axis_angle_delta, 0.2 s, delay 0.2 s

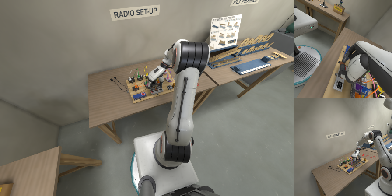R 523 -68 79, -21 -1 -98, -9 100 1, 0, tips 24 52 154, 26 82 156, 9 64 89, -15 61 79, -31 60 72. Base. Camera 12 137 715, 57 -14 -81, -25 -97 0

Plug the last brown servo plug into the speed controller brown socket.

position: -0.6 -0.5 -3.8; rotation: -0.77 0.09 0.63 1.1; thumb: 0.1 0.7 -0.3; index: 0.1 -0.7 -0.3; middle: 0.0 0.0 0.0; ring: 0.0 0.0 0.0; little: 0.1 0.0 0.0
base: 0.0 0.0 0.0
